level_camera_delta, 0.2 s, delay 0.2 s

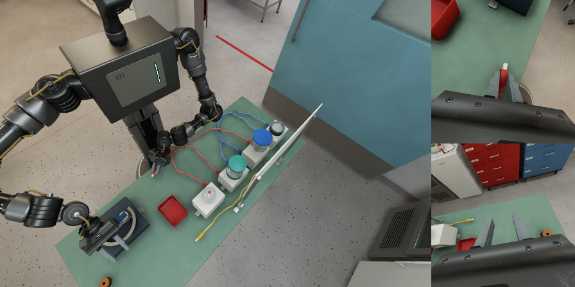R -295 822 17, 57 63 -53, -68 1 -73, 40. L -273 1045 417, -30 82 -49, -85 0 52, 16. Base. Camera 1077, 5 87 50, 100 -6 0

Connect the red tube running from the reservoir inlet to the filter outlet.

R500500500 L532460482499470500484 B500500500
